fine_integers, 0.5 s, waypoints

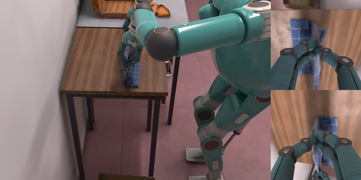R 448 -82 877, 26 -1 -97, -96 6 -26, 0, tips 0 -6 146, 12 4 147, -12 2 147. L 462 65 855, 24 -3 -97, 97 -7 24, 0, tips 0 7 146, 12 -5 147, -12 -4 148. Base. Camera 441 1136 1693, -1 -73 -68, -100 0 2
44809,-8177,87666,-20134,21476,-2810,0,0,-620,14590,1152,412,14670,-1151,217,14750,46233,6533,85525,21633,20018,2387,0,0,675,14597,1152,-466,14732,-1151,-391,14790,0,0,0

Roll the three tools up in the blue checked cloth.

37189,-7832,83283,-18308,19579,-5913,6,0,810,13842,1152,-628,14161,-1152,-1007,14120,40381,7002,82419,19624,18187,5231,0,0,-756,13906,1152,608,14248,-1152,963,14175,8,-1,0
